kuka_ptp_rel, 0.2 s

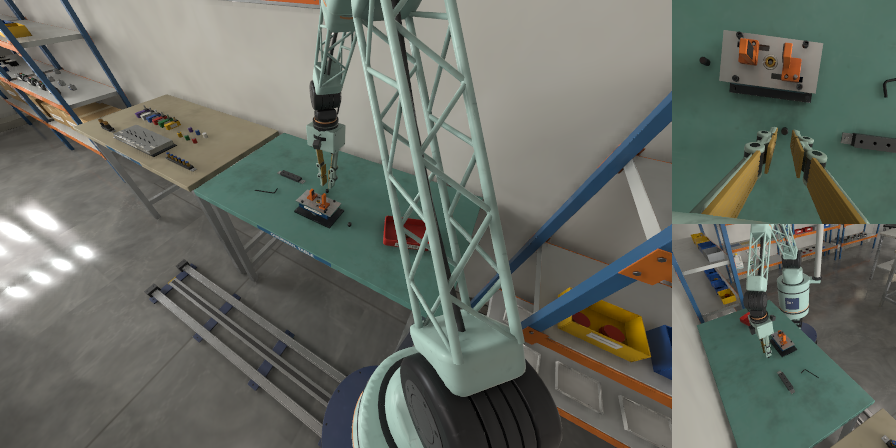R joints 5 43 98 0 40 47, 829 -71 57, -2 1 -100, 79 61 -1, 27. Torso joints 77. Base. Head -21 48. Camera 54 182 686, 63 -24 -74, -35 -94 0

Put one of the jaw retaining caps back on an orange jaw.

PTP_REL {A1 0.07, A2 0.15, A3 -0.06, A4 -0.02, A5 -0.09, A6 -0.06}
